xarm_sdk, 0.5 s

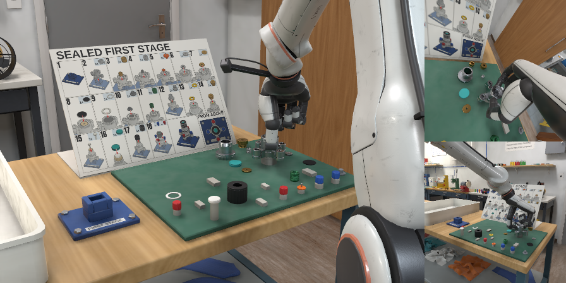R 623 -379 51, 1 0 -100, 68 -73 0, 17, tips 24 39 154, 24 94 156, 9 61 95, -14 58 85, -30 57 77. Base. Camera -97 340 406, 75 -57 -32, -61 -79 0
arm.set_servo_cartesian([623.2, -378.8, 51.1, 179.7, -0.5, 43.2])
arm.set_gripper_position(107)
arm.move_thumb(23.8, 38.8, 154.4)
arm.move_index(24.2, 93.7, 156.1)
arm.move_middle(8.8, 60.7, 95.4)
arm.move_ring(-13.9, 57.6, 84.7)
arm.move_little(-30.4, 57.5, 76.6)
base.move(0.0, 0.0, 0.0)

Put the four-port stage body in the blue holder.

arm.set_servo_cartesian([622.9, -378.7, 80.7, 179.7, -0.5, 43.1])
arm.set_gripper_position(15)
arm.move_thumb(25.1, 52.1, 150.1)
arm.move_index(26.4, 80.9, 151.0)
arm.move_middle(8.8, 63.1, 89.5)
arm.move_ring(-14.8, 60.3, 79.2)
arm.move_little(-30.5, 58.8, 72.5)
base.move(-0.1, -0.2, 0.0)
